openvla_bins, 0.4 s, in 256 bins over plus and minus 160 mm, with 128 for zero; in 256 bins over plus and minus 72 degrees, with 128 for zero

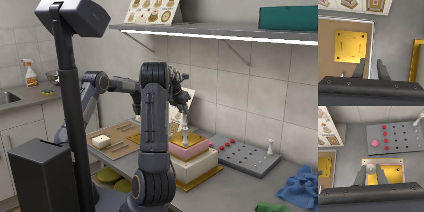R 118 22 1357, 37 69 62, 72 20 -66, 24. L -69 93 1584, 22 85 48, 67 23 -71, 30. Base. Camera 749, -3 -94 -33

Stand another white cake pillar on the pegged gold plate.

128 141 133 128 128 128 0 128 128 128 128 128 128 69 128 128 128
